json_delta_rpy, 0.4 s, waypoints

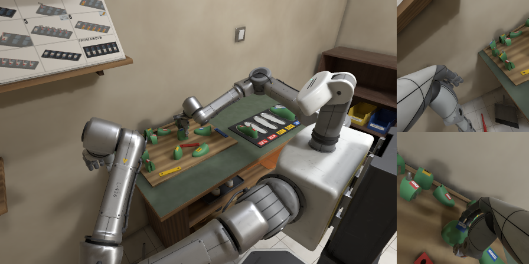R 749 -82 53, 0 0 -100, 93 -36 0, 51, tips 13 17 134, 26 84 135, 7 84 135, -11 44 71. L 521 430 249, 0 0 -100, -100 0 0, 104, tips 9 10 133, 25 -112 135, 7 -113 135, -11 -113 131. Base. Camera -76 597 761, 60 -58 -56, -70 -71 -3

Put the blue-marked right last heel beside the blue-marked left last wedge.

{"right": {"position": {"x": 0.0, "y": 0.0, "z": -8.0}, "rotation": {"roll": 0.0, "pitch": -0.2, "yaw": 0.0}, "grip": 0.45, "thumb": {"thumb_x": 1.0, "thumb_y": 4.0, "thumb_z": 0.0}, "index": {"index_x": 0.0, "index_y": -3.0, "index_z": 0.0}, "middle": {"middle_x": 0.0, "middle_y": -3.0, "middle_z": 0.0}, "ring": {"ring_x": 0.0, "ring_y": 0.0, "ring_z": 0.1}}, "left": {"position": {"x": 0.1, "y": -0.2, "z": 0.3}, "rotation": {"roll": 0.1, "pitch": -0.1, "yaw": 0.0}}}
